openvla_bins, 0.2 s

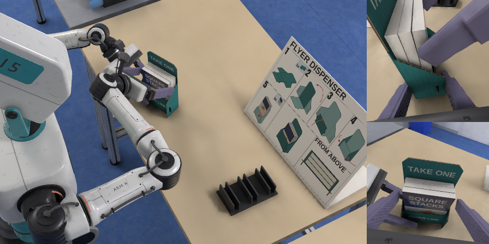R -92 -126 1887, 49 -12 86, 79 49 -38, 120. L -105 -88 1996, 64 74 21, -60 65 -47, 58. Base. Camera 1573, -1 -60 -80

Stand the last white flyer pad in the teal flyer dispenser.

128 129 128 128 128 128 240 128 128 128 128 128 128 108 128 128 128
